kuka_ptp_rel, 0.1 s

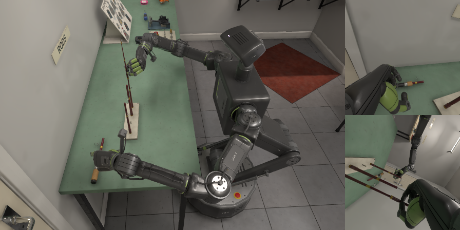R joints 76 49 -46 104 104 -49 -92, 548 -102 1048, 87 40 -30, -41 91 1, 0, tips 17 36 106, 19 53 108, 7 44 68, -10 42 60, -22 41 54. L joints 87 56 -71 74 109 -56 28, 614 264 934, 0 -70 -72, -100 0 0, 19, tips 17 -23 107, 17 -70 107, 6 -43 74, -10 -40 66, -21 -39 60. Torso joints 234. Base. Camera 408 835 1741, -6 -68 -73, -100 8 1

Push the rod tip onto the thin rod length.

R: PTP_REL {A1 -0.32, A2 0.10, A3 -0.04, A4 0.31, A5 -0.17, A6 0.27, A7 0.04}
R: GRIP(0.3)
